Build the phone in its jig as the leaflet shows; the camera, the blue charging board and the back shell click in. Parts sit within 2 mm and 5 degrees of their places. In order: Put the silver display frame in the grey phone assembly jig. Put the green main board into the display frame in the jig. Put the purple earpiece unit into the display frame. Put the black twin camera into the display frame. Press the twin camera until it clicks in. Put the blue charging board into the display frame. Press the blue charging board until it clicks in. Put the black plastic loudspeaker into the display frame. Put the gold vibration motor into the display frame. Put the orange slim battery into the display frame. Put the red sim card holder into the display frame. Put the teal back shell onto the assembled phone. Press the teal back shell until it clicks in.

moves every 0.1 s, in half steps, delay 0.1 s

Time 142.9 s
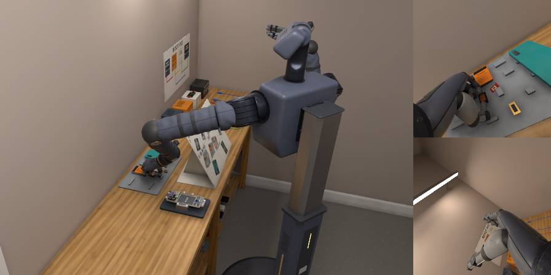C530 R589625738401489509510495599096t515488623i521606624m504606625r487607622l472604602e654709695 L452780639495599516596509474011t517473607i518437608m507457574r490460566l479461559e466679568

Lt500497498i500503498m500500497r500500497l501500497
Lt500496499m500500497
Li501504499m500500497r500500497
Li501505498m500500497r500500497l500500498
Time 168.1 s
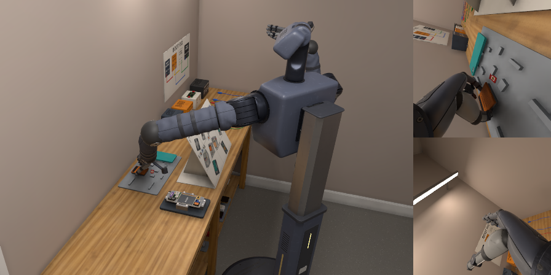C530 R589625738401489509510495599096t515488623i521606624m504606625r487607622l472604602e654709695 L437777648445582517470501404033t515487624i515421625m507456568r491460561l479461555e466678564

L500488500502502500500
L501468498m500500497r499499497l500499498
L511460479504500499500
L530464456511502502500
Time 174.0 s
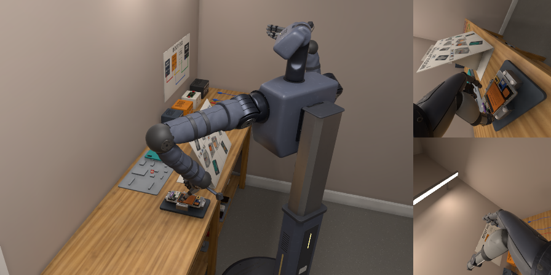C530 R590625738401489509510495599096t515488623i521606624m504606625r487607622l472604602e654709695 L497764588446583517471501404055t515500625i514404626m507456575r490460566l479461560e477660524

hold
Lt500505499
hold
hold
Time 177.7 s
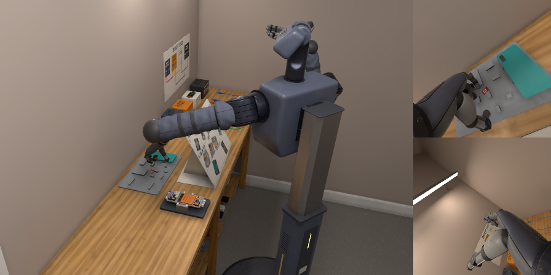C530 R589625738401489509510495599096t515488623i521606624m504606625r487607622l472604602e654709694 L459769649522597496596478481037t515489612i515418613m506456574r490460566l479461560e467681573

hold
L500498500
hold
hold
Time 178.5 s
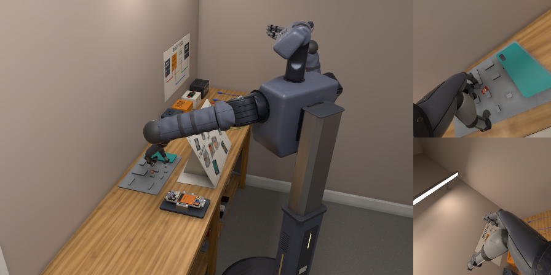C530 R589625738401489509510495599096t515488623i521606624m504606625r487607622l472604602e654709694 L458769649522597496595477481037t515489612i515418613m506456574r490460566l479461560e467681573

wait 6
L503502497500506500500t500504507i499493510
L507504494500512500500t500512512i499485512
L508506492500514500500t499514511i500486510
L508504492500514500500t501510506
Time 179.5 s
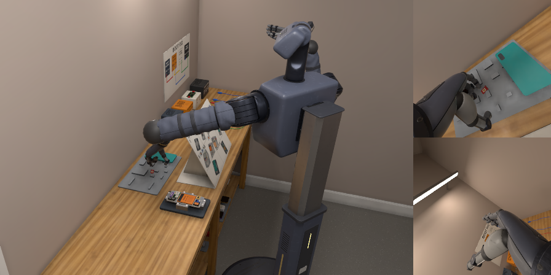C530 R589625738401489509510495599096t515488623i521606624m504606625r487607622l472604602e654709694 L459769648522597494594477475050t515496622i514406624m506456574r490460566l479461560e467681571

L506504492500512500500t501505501
L506506492500514500500t500501500
L506506492500514498500e497492495
L507506494500512498500
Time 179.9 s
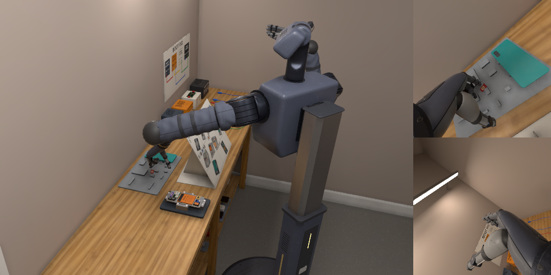C530 R589625738401489509510495599096t515488623i521606624m504606625r487607622l472604602e654709694 L461771646521597492591477466059t515503624i515402626m506456574r490460566l479461560e467680570

L503506497500508500500
L503510497
L500510498
L500510500
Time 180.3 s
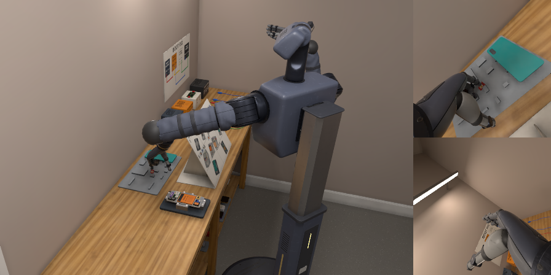C530 R589625738401489509510495599096t515488623i521606624m504606625r487607622l472604602e654709695 L462772645521597491589477461059t514503624i515402626m506456574r490460566l479461560e467681569

L500508502
L500506502
L500504500
L500504500
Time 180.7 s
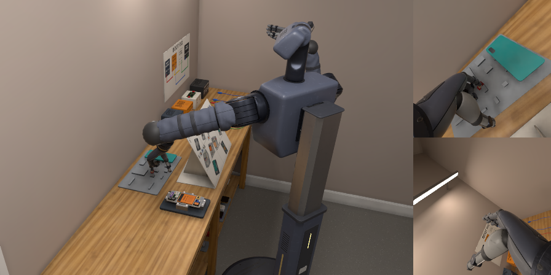C530 R589625738401489509510495599096t515488623i521606624m504606625r487607622l472604602e654709695 L461774646521597491589477462059t514503624i515402626m506456574r490460566l479461560e467681570

L500502502
L499502504
L498502509i500500499
L498502511
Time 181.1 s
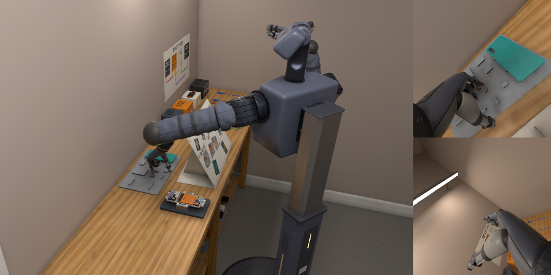C530 R590625738401489509510495599096t515488623i521606624m504606625r487607622l472604602e654709695 L461774646521597491590477462059t514503624i515403626m506456574r490460566l479461560e467682571

L499502513i501499499
L497502511
L497502511
L495500512
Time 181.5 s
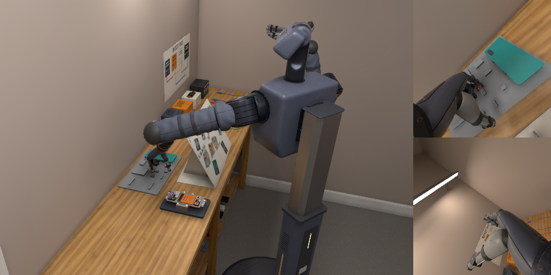C530 R589625738401489509510495599096t515488623i521606624m504606625r487607622l472604602e654709695 L461774649521597491589477462059t514503624i515403625m506456574r490460566l479461560e467682573

L495498512i500500501
L494498510
L494500510
L492500510
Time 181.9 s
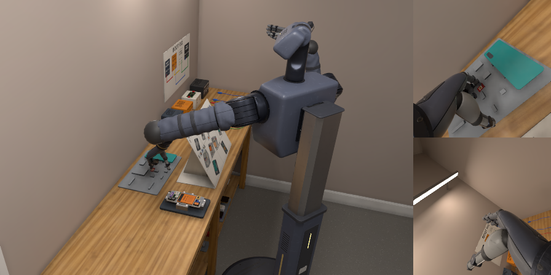C530 R589625738401489509510495599096t515488623i521606624m504606625r487607622l472604602e654709695 L460774651521597491589477462059t514503624i515403626m506456574r490460566l479461560e468683575

L494500510
L496500507
L497500503
hold
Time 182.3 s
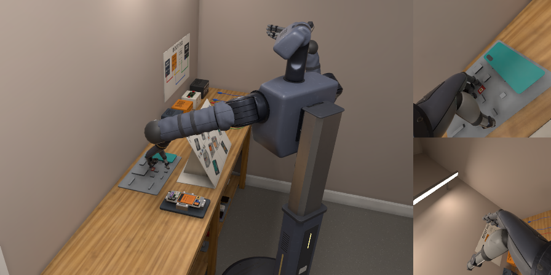C530 R589625738401489509510495599096t515488623i521606624m504606625r487607622l472604602e654709695 L458774653521597491589477461059t514503624i515403626m506456574r490460566l479461560e468683576

hold
hold
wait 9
L500494500
L500488500t500496500i500503500
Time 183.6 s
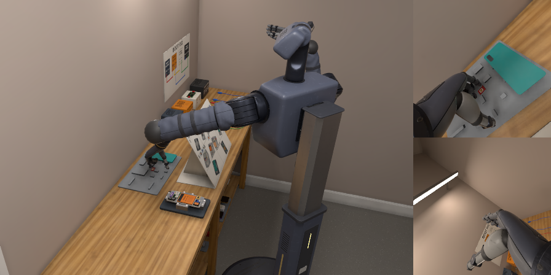C530 R589625738401489509510495599096t515488623i521606624m504606625r487607622l472604602e654709695 L458774653521597491589477462059t514503624i515403626m506456574r490460566l479461560e468683576

L500484500503498503500t501491498i500510496
L500484500506494507500t500488491i500510493
L496490501506492509500t500488486i500511487
L490498502504494509500t501489485i501511485
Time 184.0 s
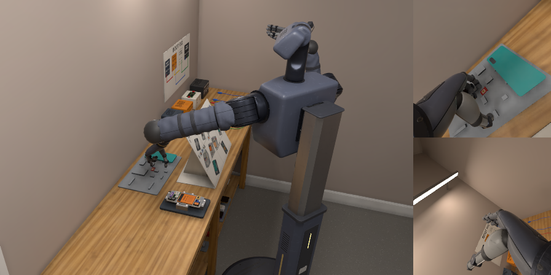C530 R589625738401489509510495599096t515488623i521606624m504606625r487607622l472604602e654709695 L458771653517598495592482464040t515490617i515415619m506456574r490460566l479461560e467682574

L488504503504494509500t502488489i502511489
L488508503506494509500t502487494i502510494
L488508503506492509500t501492498i501508499
L488508503504492509500t500497500
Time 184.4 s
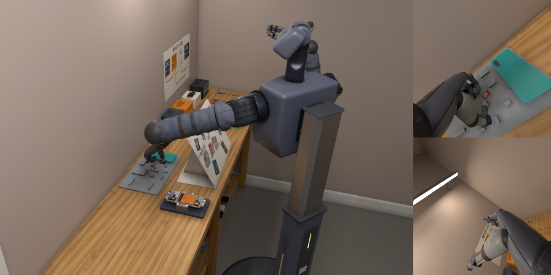C530 R589625738401489509510495599096t515488623i521606624m504606625r487607622l472604602e654709695 L455772654511599499594489468019t517477606i517428608m506456574r490460566l479461560e468684574

L489508505504494509500t500501500i500503500
L488508503506494509500t500501500e502504508
L488508503506492509500t500498500
L490510502504492509500t500499499i501503499r500500499l500500499
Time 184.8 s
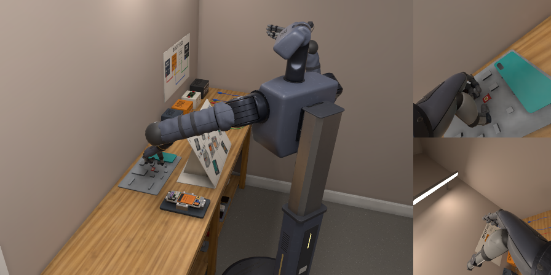C530 R589625738401489509510495599096t515488623i521606624m504606625r487607622l472604602e654709695 L452774655504600504596497473018t517477607i517431608m506456574r490460566l479461560e469685576

L494512501504494509500t500494498i501507497m500500497r500500497l500500498
L498510500504496507500t500498499i500502499m500500499r500500499l500500499
Lt500499501i499498501m500500501r500500501
L500502500500498502500i499496502m500500502l500500501
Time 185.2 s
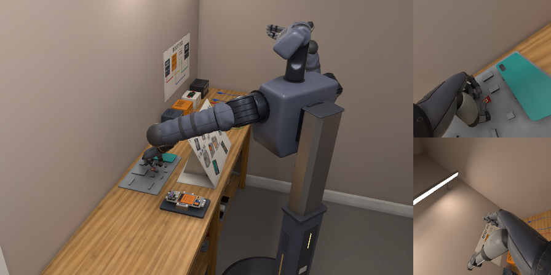C530 R589625738401489509510495599096t515488623i521606624m504606625r487607622l472604602e654709695 L451776655499600506597502476013t517473606i518434607m506457573r490460565l478461559e469687577

Lt500501501
hold
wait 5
L500508498
L500516498500502500500
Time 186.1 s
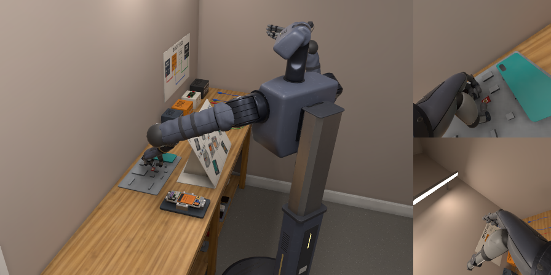C530 R589625738401489509510495599096t515488623i521606624m504606625r487607622l472604602e654709695 L451777655499600506597503477015t517474607i517432608m506457574r490460566l478461560e470688577

L500522500
L500520500
L500516500
L500510500
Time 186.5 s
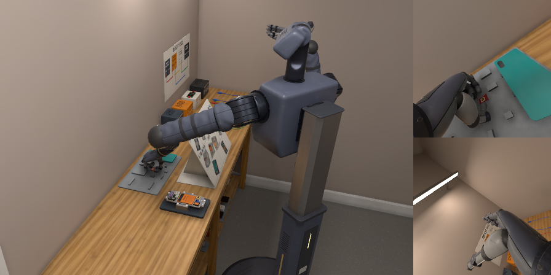C530 R589625738401489509510495599096t515488623i521606624m504606625r487607622l472604602e654709695 L451781655499600506597503476015t517474607i517432608m506457574r490460566l478461560e471690578

hold
hold
Lt501496500i501504500
Lt501495500i501505500
Li501505500
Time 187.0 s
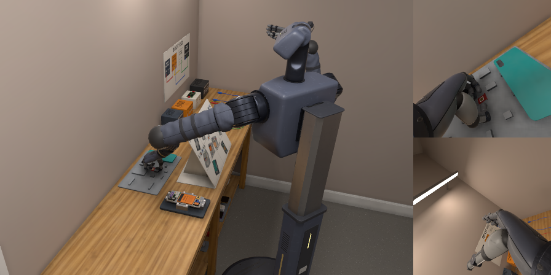C530 R589625738401489509510495599096t515488623i521606624m504606625r487607622l472604602e654709695 L451782655499600506597503476013t517472607i518434608m506457574r490460566l478461560e471690578

Li500505500
Li500505500
Lt500499500i501505500
Lt500498500i501505500
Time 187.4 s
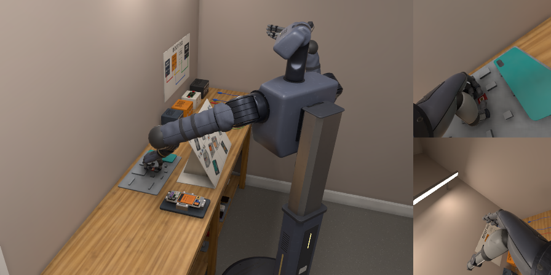C530 R589625738401489509510495599096t515488623i521606624m504606625r487607622l472604602e654709695 L451782655499600506597503476006t518469607i518440608m506457574r490460566l478461560e471690578

Lt500496500i501505500
Lt500496500i500505500
Lt500499499i500502499m500500499r500500499
Lt500496497i500504497m500500497r500500497l501500498
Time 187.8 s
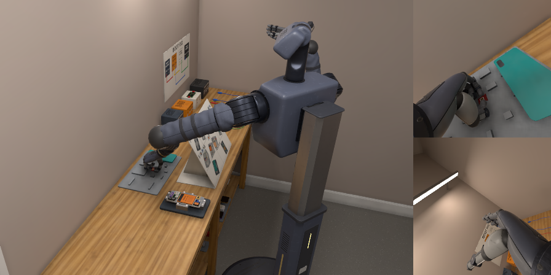C530 R590625738401489509510495599096t515488623i521606624m504606625r487607622l472604602e654709695 L451781655499600506597503476003t518468608i519443609m506457574r490460566l478461560e471690578

Lt500496497i501504497
Lm500500497r500500497l501499497
Lt500497501i500503501m500500502r500500502l500500502
Lt500497502l500500502
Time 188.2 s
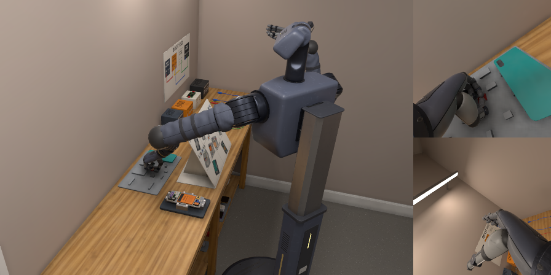C530 R589625738401489509510495599096t515488623i521606624m504606625r487607622l472604602e654709695 L451782655499600506597503476000t518463605i520448606m507457571r490460563l479460557e471690578

hold
Lt500496500
Lt500495500
L500502500t500498499i500503499r500500499
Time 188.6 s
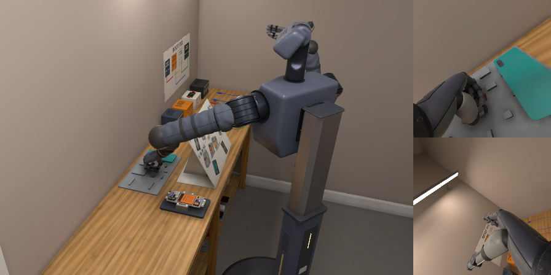C530 R589625738401489509510495599096t515488623i521606624m504606625r487607622l472604602e654709695 L451781655499600506597503476000t517460607i519448608m507457574r490460566l479461559e471690578

Lt501497498i501505498m500500497r500500497l500500497
Lt501497497
Lt501493496i501507496m500500497r500500497
L500498500t502483489i503515489m500500497r500500497l501499498
L500496500t504478484i505519484l501500498
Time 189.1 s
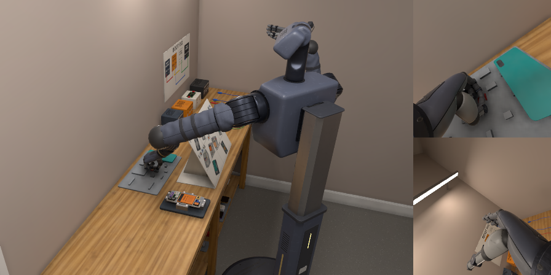C530 R589625738401489509510495599096t515488623i521606624m504606625r487607622l472604602e654709695 L451782655499600506597503476000t518460606i519450607m507457571r491460563l479461557e471690578

L500494500t502486490i503511490m500500499r499500500l500500499
L500492500t501501498i500495498m499500502r500500502l500500502
L500492500t500513501i498483500m499499504r500499504l500500503
Lt500515501i498483501l500500503
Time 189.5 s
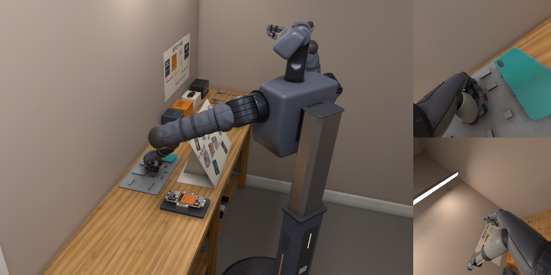C530 R589625738401489509510495599096t515488623i521606624m504606625r487607622l472604602e654709695 L451780655499600506597503476000t518459605i519448606m506457570r490460562l479460556e471689578

L500498500m500500502r500500502
Lm500500502r500500502l500500502
hold
Lm500500501
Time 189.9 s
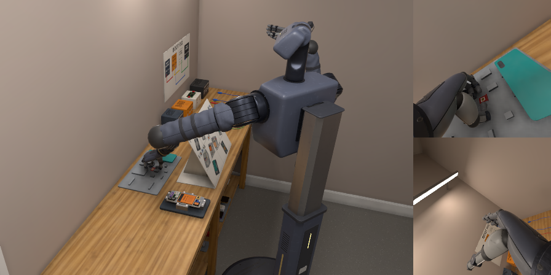C530 R589625738401489509510495599096t515488623i521606624m504606625r487607622l472604602e654709695 L451780655499600506597503476015t518474606i517432607m506456574r490460566l479460560e470689577

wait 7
L500502502500504500500
L500506502498508500500
L500508500
L500508500
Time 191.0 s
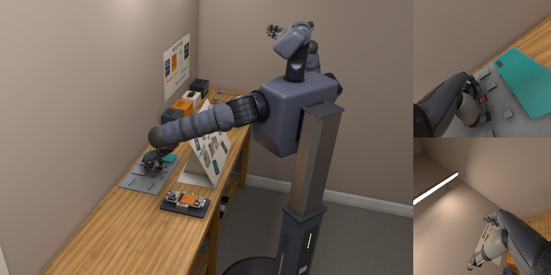C530 R589625738401489509510495599096t515488623i521606624m504606625r487607622l472604602e654709695 L451781655499600505596503472015t518474606i517432607m506456574r490460566l479460560e471690578

L500506500
L500504500
L500504498
hold
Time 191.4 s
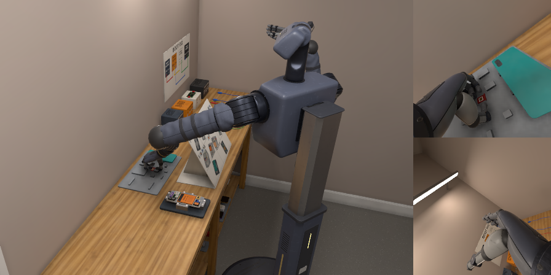C530 R589625738401489509510495599096t515488623i521606624m504606625r487607622l472604602e654709695 L451782655499600505596503472015t518474606i517432607m506456574r490460566l479460560e471690578

hold
L500502500t499501500
hold
hold
Lt500496500i500505500
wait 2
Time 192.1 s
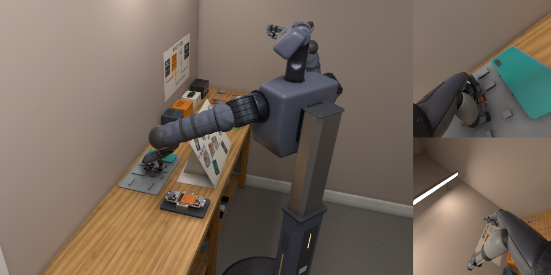C530 R590625738401489509510495599096t515488623i521606624m504606625r487607622l472604602e654709695 L451782655499600505596502472012t517473606i518435608m506456574r490460566l479460560e471690578

L500502498t501497500i501505500
Li500505500
Lt500498500
Lt500497500i501505500
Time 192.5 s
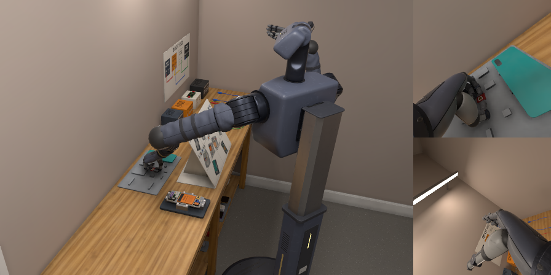C530 R590625738401489509510495599096t515488623i521606624m504606625r487607622l472604602e654709695 L451782655499600505596503472007t518470606i518440608m506456574r490460566l479460560e471690578

Lt500496500i501505500
hold
Lt500499500i500501500
Lt500497499i500503498m500500498r500500498l500500498
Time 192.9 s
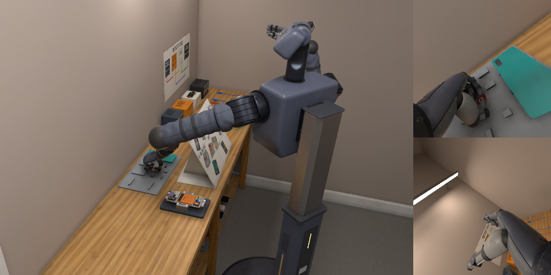C530 R590625738401489509510495599096t515488623i521606624m504606625r487607622l472604602e654709695 L451782655499600505596503472004t518468607i519443608m506456574r490460566l479460560e471690578

Lt500497498m500500497r500500497
Ll501500497
Lm500500497r500500497
Lm500500497r500500497l501499498
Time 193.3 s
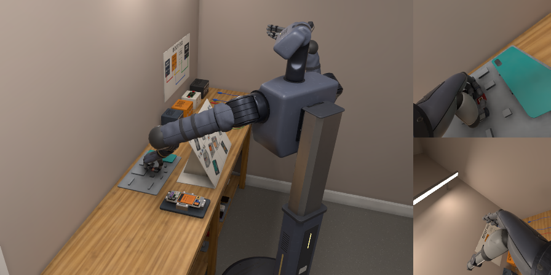C530 R590625738401489509510495599096t515488623i521606624m504606625r487607622l472604602e654709695 L451782655499600505596503472003t518467606i518442608m506456571r491460563l479460557e471690578

Lm500500497l500500498
Lm500500497r499500497l500500498
hold
L500498500m500500497r500499497l500499498
L500494500
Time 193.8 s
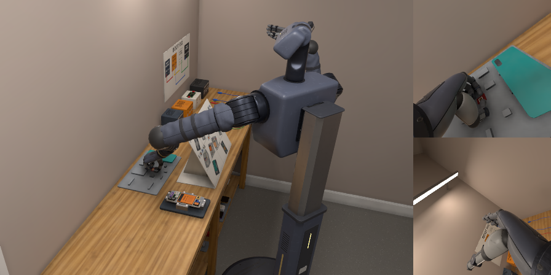C530 R590625738401489509510495599096t515488623i521606624m504606625r487607622l472604602e654709695 L451782655499600505596503472003t518467606i518442608m506456567r490460559l479460554e471690578

L500492502
L500490502
L500486500i501505497r499499499l500500499
L500484500
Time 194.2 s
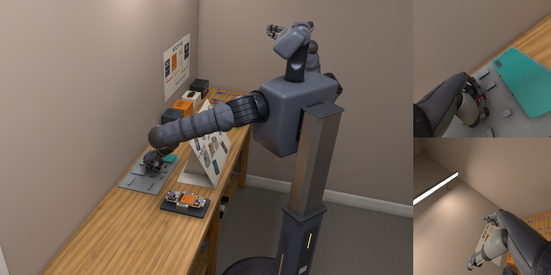C530 R589625738401489509510495599096t515488623i521606624m504606625r487607622l472604602e654709695 L451780655499600505596503472003t518466606i518441608m506456565r490459558l479459553e470689577

L500484500
L500488500e494486501
L500492500e496490501
hold
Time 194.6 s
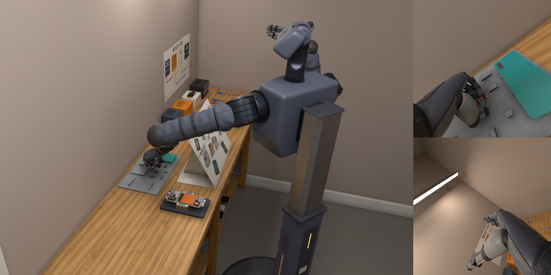C530 R589625738401489509510495599096t515488623i521606624m504606625r487607622l472604602e654709695 L451777655499600505596503472003t518466606i518442608m506456565r490458557l478459552e469687577

L500500500
hold
L496494493504504499500
L488482482508512498500
L479476466512520497500
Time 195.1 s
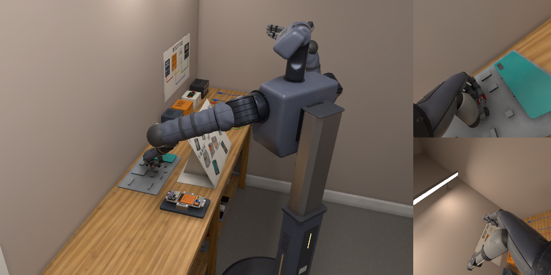C530 R589625738401489509510495599096t515488623i521606624m504606625r487607622l472604602e654709694 L450776654499600507595503470003t518466606i518442608m506456565r490458557l478459552e469686573

L479476454516528498500
L480480443518532498500
L485480438520534499500
L500474430519532502500
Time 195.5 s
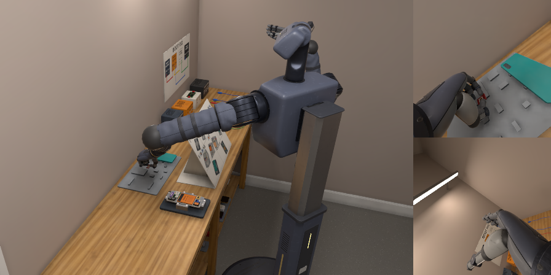C530 R589625738401489509510495599096t515488623i521606624m504606625r487607622l472604602e654709694 L446772644503598518587506452003t518466606i518442608m506456565r490458557l478459552e468679555

L522470421517530504500t499499499m500499499
L549468422512522505500
L571470429504510507500
L586474440499500506500
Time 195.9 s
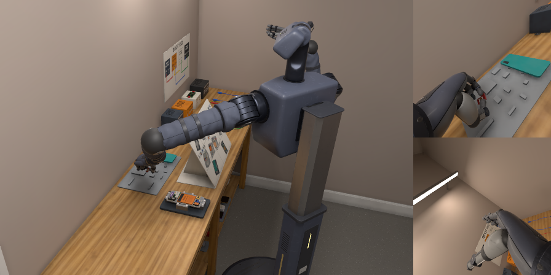C530 R589625738401489509510495599096t515488623i521606624m504606625r487607622l472604602e654709694 L453765628504596527576515437004t518467606i518442608m506455564r490458557l478459552e472670537

L596482448493492506500
L598492456488484503500
L595506459485476499500
L583518459485470496500e495530522
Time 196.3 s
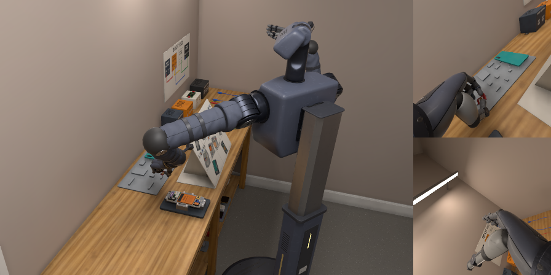C530 R590625738401489509510495599096t515488623i521606624m504606625r487607622l472604602e654709694 L473762617498598522581514443004t518467606i518442608m506455564r490458557l478459552e473669533

L563524462482468494500
L543524465480468495500
L534524461479468497500
L523524466482474500500
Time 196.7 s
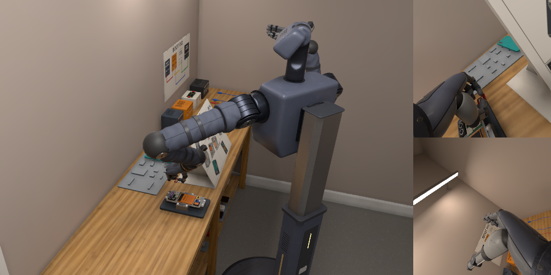C530 R589625738401489509510495599096t515488623i521606624m504606625r487607622l472604602e654709695 L485767609498600509592505462004t518467606i518442608m506455564r490458557l478459552e472677539

L513524478488484501500
L505520488
L501510496498498499500
hold
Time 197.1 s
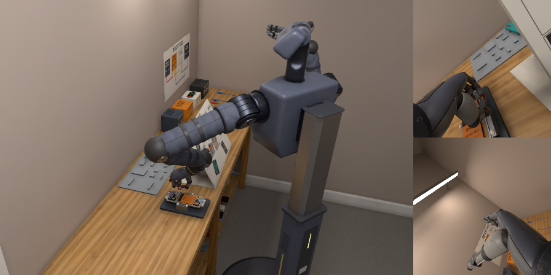C530 R589625738401489509510495599096t515488623i521606624m504606625r487607622l472604602e654709695 L488771604497600501596503472004t518467606i518442608m506455564r490458557l478459552e473681541

L499500502
hold
hold
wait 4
L500502500498504500500
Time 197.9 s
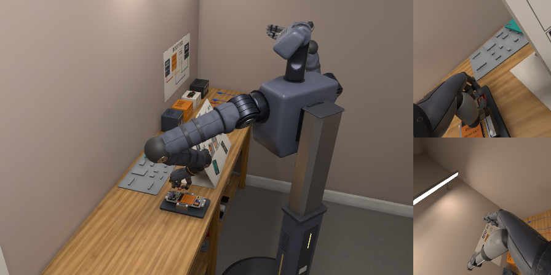C530 R589625738401489509510495599096t515488623i521606624m504606625r487607622l472604602e654709694 L488771604498600501596502472004t518467606i518442608m506455564r490458557l478459552e473681541

L500506500496508501500
L500506500496510501500
L500506500496508501500
L500506498
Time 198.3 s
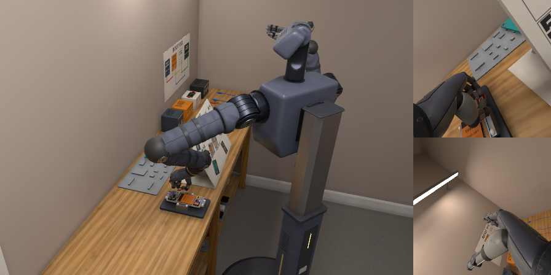C530 R589625738401489509510495599096t515488623i521606624m504606625r487607622l472604602e654709694 L487772604497600498594502466004t518467606i518442608m506455564r490458557l478459552e473681541

L500506498
hold
hold
L499500496
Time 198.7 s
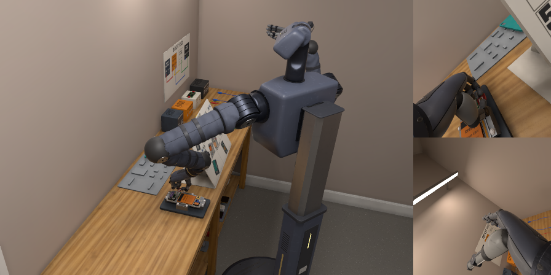C530 R589625738401489509510495599096t515488623i521606624m504606625r487607622l472604602e654709694 L487773604497600498594502466004t518467606i518442608m506455564r490458557l478459552e473682541

L499498494
L498498492
L498500492
L498500492
